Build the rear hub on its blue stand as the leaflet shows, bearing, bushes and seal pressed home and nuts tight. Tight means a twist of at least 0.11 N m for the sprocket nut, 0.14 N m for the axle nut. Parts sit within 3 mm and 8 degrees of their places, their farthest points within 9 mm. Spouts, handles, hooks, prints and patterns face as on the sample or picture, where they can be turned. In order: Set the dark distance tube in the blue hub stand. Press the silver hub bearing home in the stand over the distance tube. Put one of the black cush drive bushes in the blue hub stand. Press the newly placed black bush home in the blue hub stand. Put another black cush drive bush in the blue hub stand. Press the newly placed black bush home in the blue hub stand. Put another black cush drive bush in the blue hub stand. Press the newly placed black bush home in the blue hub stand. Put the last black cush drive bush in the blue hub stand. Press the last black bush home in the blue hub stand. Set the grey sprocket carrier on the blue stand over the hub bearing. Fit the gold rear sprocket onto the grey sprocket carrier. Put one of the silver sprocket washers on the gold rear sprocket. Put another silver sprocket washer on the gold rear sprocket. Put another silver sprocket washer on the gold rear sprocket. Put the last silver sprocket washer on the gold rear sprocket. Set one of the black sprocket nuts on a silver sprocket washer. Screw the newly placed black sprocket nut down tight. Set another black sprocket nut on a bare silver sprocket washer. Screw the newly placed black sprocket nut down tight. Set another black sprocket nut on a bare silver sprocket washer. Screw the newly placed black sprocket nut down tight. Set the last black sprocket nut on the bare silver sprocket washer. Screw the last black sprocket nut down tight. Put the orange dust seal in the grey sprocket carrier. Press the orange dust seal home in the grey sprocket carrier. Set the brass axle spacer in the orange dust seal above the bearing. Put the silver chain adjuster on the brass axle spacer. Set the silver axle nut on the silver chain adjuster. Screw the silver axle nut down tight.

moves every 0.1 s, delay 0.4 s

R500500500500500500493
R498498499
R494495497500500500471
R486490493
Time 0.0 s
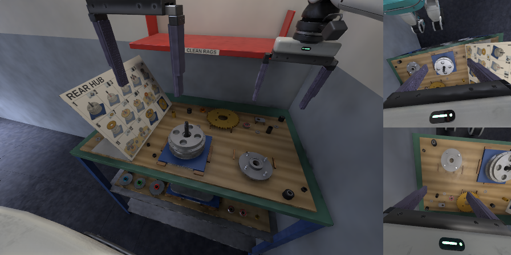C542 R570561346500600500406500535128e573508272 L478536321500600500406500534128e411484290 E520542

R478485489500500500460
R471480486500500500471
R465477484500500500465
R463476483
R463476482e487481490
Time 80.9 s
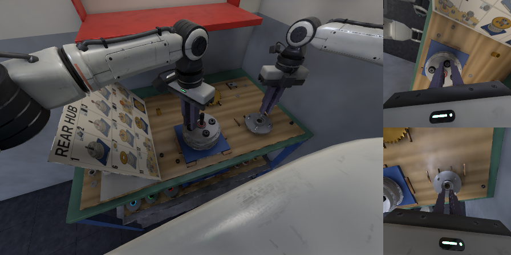C552 R574601347500599490600500500012e621530295 L500596326500600500425500566012e442528279 E476552

L500509500
L500511500
L500514500
L500517500
L500518500
hold
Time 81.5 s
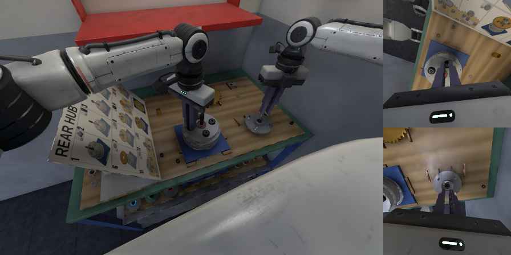C552 R574601347500599490600500500012e621530295 L500597327500600500425500566012e442529279 E476552

hold
R500505502501500500517 L500510500
R500511502504500500500 L500502500
R500518501506500500500 L497486496500501500500e494490499
R500522500507500500533 L493470489e486480497
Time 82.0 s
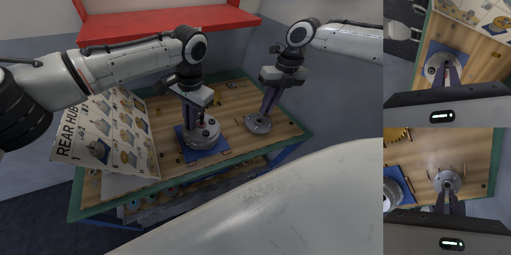C552 R574601347500600490600500500012e621530296 L500598327500600501424500566012e442529280 E476552

R500521500505500500500 L484470476501504499500e468481493
R500519500 L477481463501506498505e454487489
R499514500 L472488458501507499500
R499509500 L471490455501507499500
R501504500 L471490454500507498500
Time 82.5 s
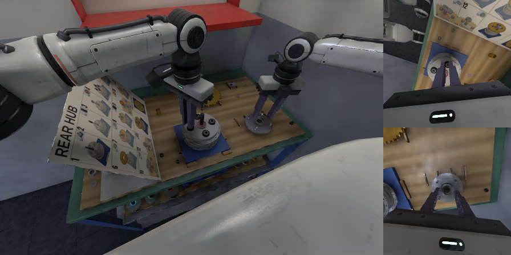C552 R574610347500600499600500500060e623532292 L496588321501600501427500568012e434523277 E476552

R500501500501500500500 L471490455500507498500
L471491455500507499500
L471491455500508499500e461496471
L469491455500507499500e462496467
L468491457500507499500e462499463
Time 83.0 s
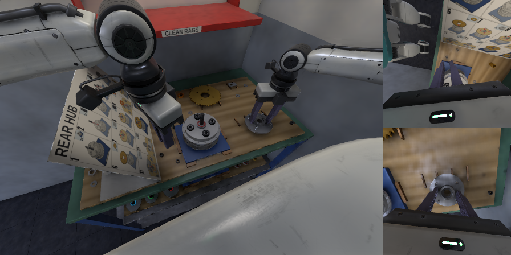C552 R574615347500600500600500500060e623533292 L480582296504600504436500577017e408520267 E476552

L465493460500506499500
L461494463499505499500
L456495467499504499500
L453496472499503499510
L451498477499502500500
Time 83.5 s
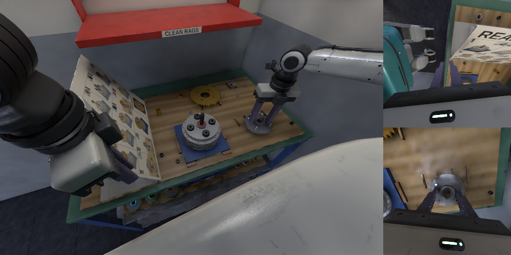C552 R574615347500600500600500500060e623533292 L463577273508600506447499585017e386519247 E476552

L449499481
L447500484499501501500
L446501487
L447507495
L449515503
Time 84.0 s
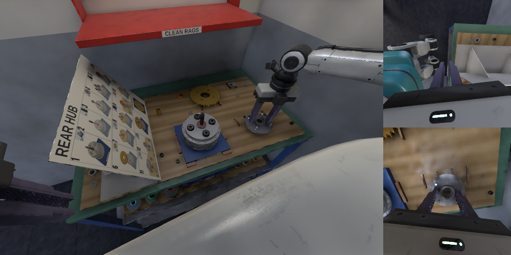C552 R574615347500600500600500500060e623533292 L437575258510599506451500587019e371527212 E476552

L456523512
L465528520
L474527520
L481522518
L487515512
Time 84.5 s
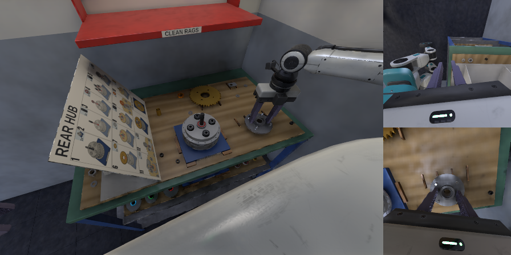C552 R574615347500600500600500500060e623533292 L411580256510599505451500587027e371532190 E476552

L492509507
hold
L499502501
hold
L500500500
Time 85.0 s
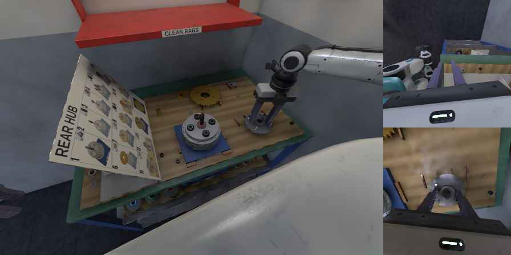C552 R574615347500600500600500500060e623533292 L400592265509599505452500587027e370535191 E476552

hold
hold
R500500500500500500460
R500500500500500500460
R500500500500500500460
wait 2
R500501500500500500460
R500501500500500500490
